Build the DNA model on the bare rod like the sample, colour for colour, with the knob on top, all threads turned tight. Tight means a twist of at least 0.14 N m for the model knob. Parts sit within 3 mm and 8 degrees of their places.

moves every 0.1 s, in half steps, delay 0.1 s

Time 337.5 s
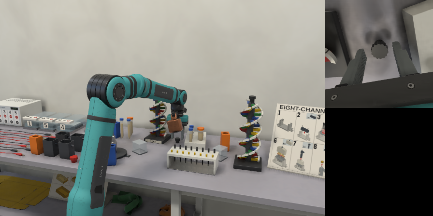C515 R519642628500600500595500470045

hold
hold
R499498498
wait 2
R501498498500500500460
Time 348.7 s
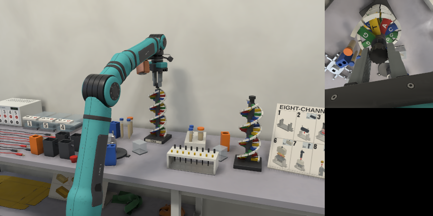C515 R493570642500600500569500428027

R501498496500576500500
R501498496500614500500
R501498496501630498500
R501498496501634498500
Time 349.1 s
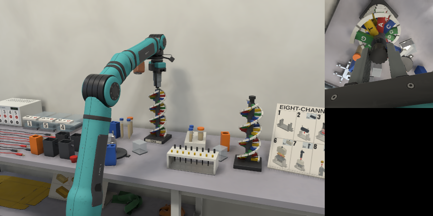C515 R493570642500600500540500408027

R501498496500634500500
R501498496500634500500
R502498494500634500500
R502498494500634500500
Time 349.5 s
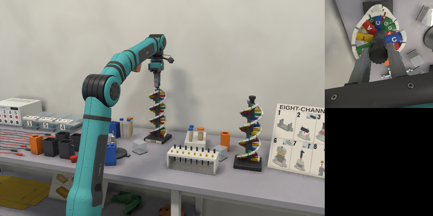C515 R493570642500600500453500412027

R502498494500634500500
R502498494500634500500
R502498494501634498500
R502498494501634498500
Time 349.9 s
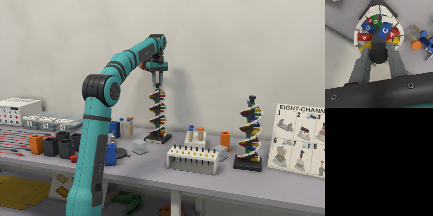C515 R493570642499600500407499464027

R502498494500634500500
R501498496500634500500
R502498494498634499500
R502498494498632499500
